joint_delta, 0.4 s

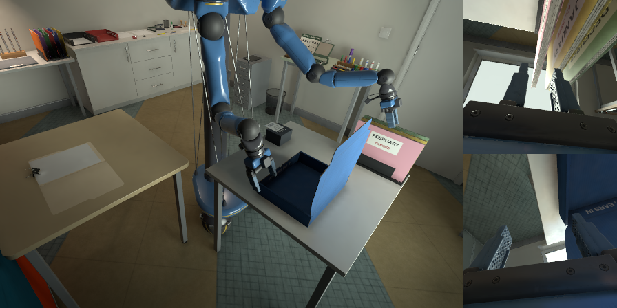R joints 26 21 93 18 -100 -20, 578 -380 205, 34 17 -93, -2 98 17, 90. L joints 9 46 61 5 -77 -9, 788 315 284, 51 0 -86, 0 100 0, 34. Torso joints 713. Base. Camera 965 -986 856, -55 58 -60, 70 71 5

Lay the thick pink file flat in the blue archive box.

R499500500500500500500 L499504454500542497500 B500500500
